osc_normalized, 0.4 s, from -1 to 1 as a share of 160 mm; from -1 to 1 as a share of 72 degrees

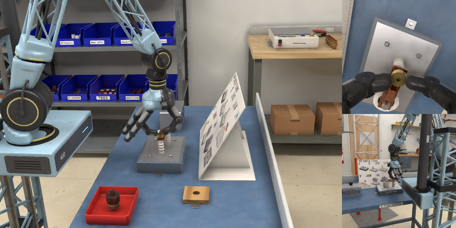R 429 219 922, 0 0 -100, -94 -33 0, 18, tips 0 -22 159, 30 121 160, 0 19 161, -30 125 157. Camera 684 -1120 1520, -15 92 -36, 99 14 -4

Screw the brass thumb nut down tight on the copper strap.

[-0.001, 0.004, 0.002, 0.001, -0.001, -0.536, 0.96, 0.000, 0.013, -0.009, 0.000, -0.019, 0.012, 0.000, -0.016, -0.005, 0.000, -0.035, 0.032]
